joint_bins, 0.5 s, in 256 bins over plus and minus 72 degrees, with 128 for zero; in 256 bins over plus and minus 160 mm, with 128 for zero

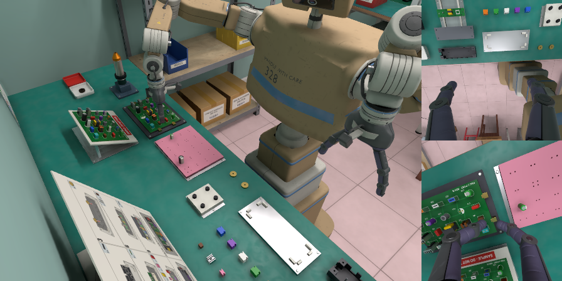R joints 113 39 -118 101 -73 12 81, 408 -312 70, 0 -1 -100, 36 93 -1, 18, tips 0 -18 145, 0 16 146. L joints 170 46 -133 123 -84 50 -120, 274 351 291, 0 0 -100, 0 -100 0, 126, tips 0 75 146, 0 -74 147. Torso joints 424. Base. Camera 785 528 787, -43 -59 -68, -81 59 0

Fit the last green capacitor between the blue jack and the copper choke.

117 111 136 126 129 122 158 43 128 128 127 128 128 128 128 128 128 128 128 128 128 255 128 128 128 128 128 128 128 128 128 128
